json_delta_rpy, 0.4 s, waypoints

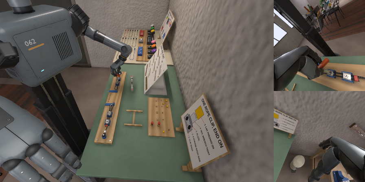R 477 -283 532, 0 0 -100, 100 0 0, 96, tips 17 -13 122, 29 106 123, 6 107 125, -18 107 121. L 97 433 132, 1 0 -100, 46 89 0, 9, tips 16 -33 123, 25 -60 125, 6 -56 124, -13 -40 60. Base. Camera 671 -299 794, -34 65 -68, 88 47 2

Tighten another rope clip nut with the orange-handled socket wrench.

{"right": {"position": {"x": 0.4, "y": -0.5, "z": 0.1}}, "left": {"position": {"x": 0.2, "y": 0.3, "z": -0.2}, "rotation": {"roll": 0.3, "pitch": 0.3, "yaw": -51.9}, "grip": 0.00, "thumb": {"thumb_x": 3.0, "thumb_y": -19.3, "thumb_z": -6.5}, "index": {"index_x": -0.9, "index_y": 10.8, "index_z": -3.6}, "middle": {"middle_x": 0.0, "middle_y": 8.2, "middle_z": -4.1}, "ring": {"ring_x": 0.0, "ring_y": -1.0, "ring_z": -2.4}}, "base": {"forward": 0.1, "left": 0.1, "turn_left": 0.0}}
